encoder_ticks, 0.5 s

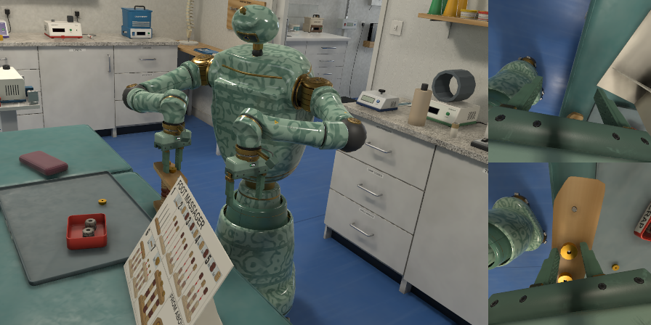R joints 87 18 -75 97 121 -127 -138, 489 -41 876, 0 -1 -100, 99 -17 1, 35. L joints 92 50 -77 98 124 -119 -23, 536 275 896, 0 1 -100, 94 -34 0, 88. Torso joints 235. Base. Camera 1511 901 1463, -78 -51 -37, -57 82 8
3033,2247,1191,3157,3420,602,473,35,3095,2614,1172,3161,3454,697,1786,88,235,0,0,2048

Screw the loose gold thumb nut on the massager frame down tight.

3030,2245,1195,3154,3422,597,444,16,3095,2614,1172,3161,3454,697,1786,88,235,0,0,2048
